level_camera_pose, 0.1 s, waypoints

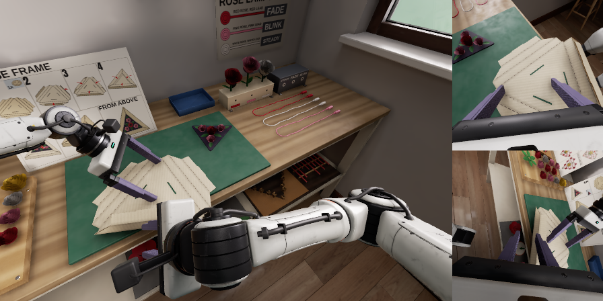R -159 428 158, -59 74 31, -13 -47 87, 42. L -214 481 358, 53 84 8, 14 0 -99, 128. Base. Head -6 46. Camera 1272, 0 72 70, 100 0 0
R460607290441574531487453587042 L446620339553584508514500401128 B500500500 E500500

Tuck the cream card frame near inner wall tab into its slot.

R459611290440572535488448585042 L446622339552585506514499401128 E498501
